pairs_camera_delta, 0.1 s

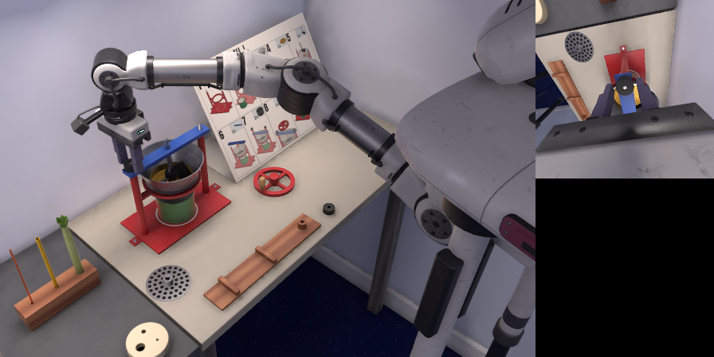R -293 -35 1186, 0 75 66, -78 -41 47, 39. Base. Camera 1802, 0 -75 -66

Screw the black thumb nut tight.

position x=+0 y=+1 z=+1 rotation rx=+0.0 ry=-21.4 rz=-18.8 | base forward=+0 left=+0 turn_left=+0.0
